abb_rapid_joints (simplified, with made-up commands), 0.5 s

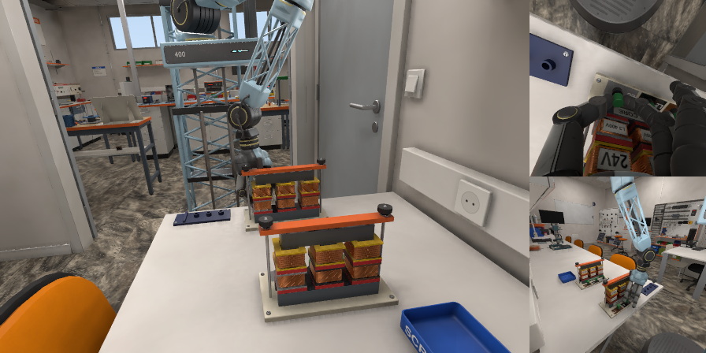R joints -43 76 -15 130 -27 -35 -48, 399 166 47, 8 8 -99, -37 93 4, 11, tips 0 -18 175, 30 95 177, 0 17 177, -30 95 176. Torso joints 760. Camera 1230 134 430, -94 6 -34, 9 99 -6
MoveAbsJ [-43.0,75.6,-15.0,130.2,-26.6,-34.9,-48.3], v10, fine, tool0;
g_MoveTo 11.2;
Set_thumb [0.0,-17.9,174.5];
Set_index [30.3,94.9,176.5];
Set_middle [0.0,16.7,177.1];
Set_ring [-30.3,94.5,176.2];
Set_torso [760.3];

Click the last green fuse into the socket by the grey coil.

MoveAbsJ [-42.9,74.3,-15.1,131.1,-27.0,-34.7,-48.3], v30, fine, tool0;
g_MoveTo 0.3;
Set_thumb [0.0,10.5,159.7];
Set_index [30.3,94.9,176.6];
Set_middle [0.0,-27.0,150.1];
Set_ring [-30.3,94.9,175.8];
